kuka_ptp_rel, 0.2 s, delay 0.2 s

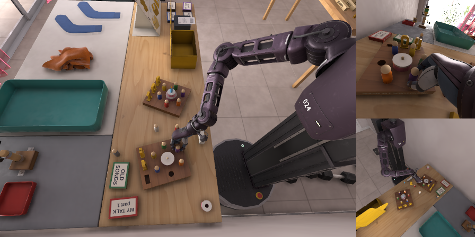R joints 47 38 -90 99 3 -49 118, 493 -52 43, 14 45 -88, 97 -26 2, 12, tips 14 22 104, 13 56 106, 5 38 54, -8 35 48, -18 34 43. Torso joints 722. Camera 554 181 775, -10 -46 -88, -99 14 4

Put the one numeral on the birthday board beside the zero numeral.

PTP_REL {A1 0.48, A2 2.71, A3 0.27, A4 2.87, A5 0.87, A6 -0.18, A7 -0.60}
GRIP(19.0)
SET_thumb({thumb_x -0.4, thumb_y 1.3, thumb_z 0.0})
SET_index({index_x 0.0, index_y -1.4, index_z 0.0})
SET_middle({middle_x 0.0, middle_y -0.6, middle_z 3.8})
SET_ring({ring_x 0.0, ring_y -1.6, ring_z 2.6})
SET_little({little_x 1.0, little_y -1.1, little_z 2.4})
